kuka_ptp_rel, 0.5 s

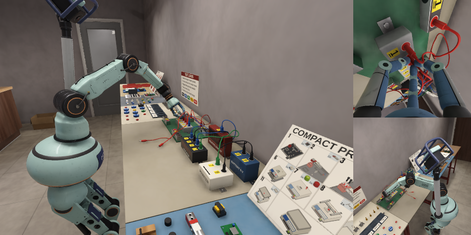R joints -35 52 72 -54 57 112, 607 247 72, 46 -44 -77, 55 -54 64, 10, tips 0 -14 147, 8 9 146, -9 9 146. Torso joints 287. Base. Camera 236 -956 499, 25 91 -33, 96 -27 -1

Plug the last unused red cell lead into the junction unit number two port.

PTP_REL {A1 -0.06, A2 -2.02, A3 0.98, A4 0.50, A5 0.61, A6 -0.87}
GRIP(0.0)
SET_index({index_x 0.3, index_y 1.1, index_z 0.0})
SET_middle({middle_x 0.4, middle_y 1.5, middle_z 0.6})
